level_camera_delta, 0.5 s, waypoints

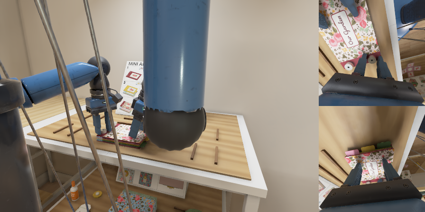R -77 272 609, -32 94 11, -31 0 -95, 60. L -203 272 616, 0 100 0, -73 0 -68, 32. Base. Camera 316, 0 28 96, 100 -1 0

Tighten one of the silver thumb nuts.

R500502500500500500500 L500500501500431500485
